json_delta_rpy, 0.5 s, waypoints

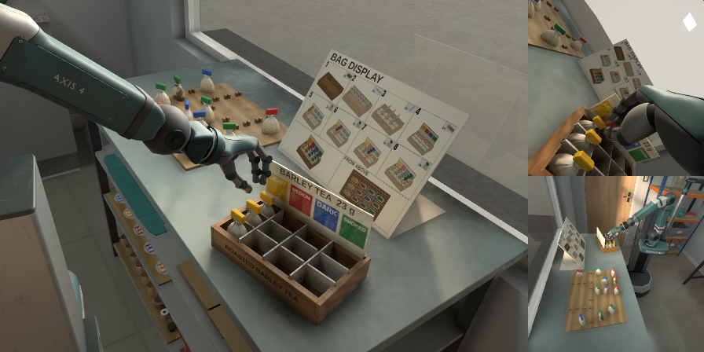R 160 -443 144, -10 -34 -93, 41 -87 28, 13, tips 15 34 124, 21 61 125, 4 63 125. Base. Camera -475 -173 642, 74 -34 -57, -39 -92 5

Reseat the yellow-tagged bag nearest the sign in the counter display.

{"arm": {"position": {"x": 13.3, "y": -32.8, "z": -5.0}, "rotation": {"roll": -7.9, "pitch": -4.7, "yaw": -1.2}, "grip": 0.15, "thumb": {"thumb_x": -0.1, "thumb_y": -2.0, "thumb_z": 0.3}, "index": {"index_x": 0.0, "index_y": 0.3, "index_z": -0.3}, "middle": {"middle_x": 0.0, "middle_y": -0.7, "middle_z": 0.3}}, "base": {"forward": -0.6, "left": 0.0, "turn_left": 0.0}}
